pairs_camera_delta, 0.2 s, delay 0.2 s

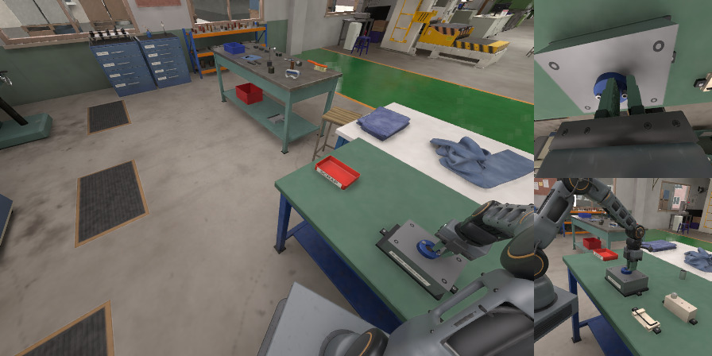R 568 230 575, 0 68 73, 57 60 -56, 15. Base. Camera 684, 0 -68 -73

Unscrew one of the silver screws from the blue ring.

position x=-11 y=+9 z=-9 rotation rx=+0.2 ry=+0.0 rz=+0.2 | base forward=+0 left=+0 turn_left=+0.2
